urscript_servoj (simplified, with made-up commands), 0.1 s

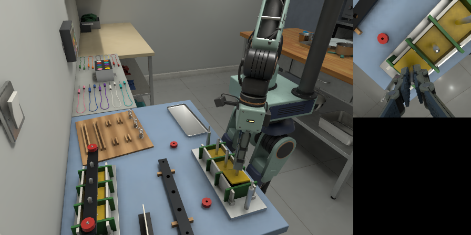R joints -60 20 -9 125 4 28 78, 293 327 118, 10 9 -99, -49 -86 -13, 9. Torso joints 440. Base. Camera 615 760 586, -25 -81 -53, -96 30 1
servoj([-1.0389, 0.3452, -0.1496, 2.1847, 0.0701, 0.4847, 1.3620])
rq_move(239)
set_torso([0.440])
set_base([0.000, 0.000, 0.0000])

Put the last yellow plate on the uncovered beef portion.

servoj([-1.0389, 0.3494, -0.1482, 2.1911, 0.0715, 0.4738, 1.3614])
rq_move(255)
set_base([0.000, 0.000, -0.0001])
